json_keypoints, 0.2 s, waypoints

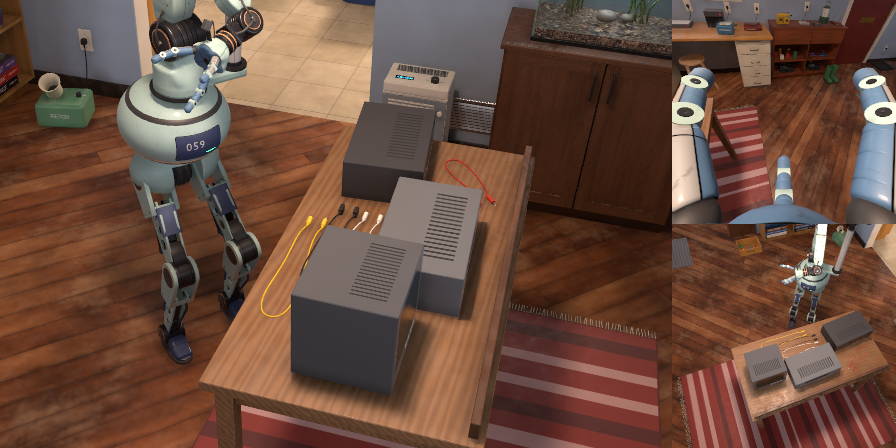R 341 -170 399, 36 -90 -25, -88 -24 -42, 142, tips 0 -82 147, 71 41 147, -71 41 147. Base. Camera 2011 -965 1307, -65 49 -58, 58 81 3
{"arm": {"points": [297.4, -62.0, 428.8, 412.0, -150.4, 433.0, 270.0, -189.1, 365.1], "thumb": [0.0, -81.8, 146.7], "index": [70.7, 40.7, 146.7], "middle": [-70.7, 40.8, 146.7]}, "base": [0.0, 0.0, 0.000]}

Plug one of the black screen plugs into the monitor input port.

{"arm": {"points": [297.8, -61.7, 428.8, 412.4, -150.0, 433.0, 270.5, -188.8, 365.0]}, "base": [6.9, -32.3, 0.075]}
